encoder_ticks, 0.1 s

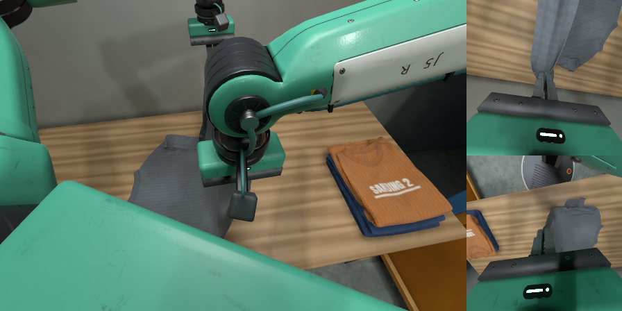R joints 118 3 -92 124 -63 75 -94, 274 71 1179, -4 -3 -100, -50 86 0, 3. L joints 117 43 -115 92 112 -85 73, 622 267 1175, -5 -2 -100, -50 87 1, 4. Torso joints 729. Base. Head 20 54. Camera 124 27 1510, 54 20 -82, 34 -94 0
3389,2087,1005,3458,1326,2906,979,3,3374,2538,745,3091,3319,1078,2882,4,729,0,0,2048,2277,2667

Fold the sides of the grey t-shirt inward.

3387,2092,1004,3461,1325,2905,977,6,3373,2534,745,3089,3319,1078,2882,0,729,3,-4,2048,2277,2667
